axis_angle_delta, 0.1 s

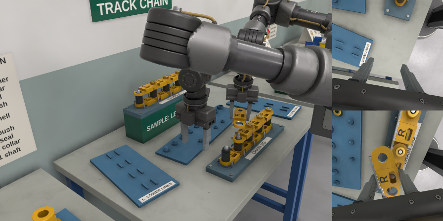R 416 -1 162, 4 -1 -100, -91 -42 -3, 50. L 409 310 203, 0 0 -100, -100 3 0, 64. Base. Camera -21 951 667, 58 -70 -42, -78 -63 -4

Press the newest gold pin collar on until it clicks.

right position: -1.0 6.1 -1.0; rotation: 0.04 0.07 -1.00 19.6; gripper: 4.0
left position: 0.0 0.0 0.0; rotation: 0.91 -0.41 0.00 0.1
base: 0.0 0.0 0.0
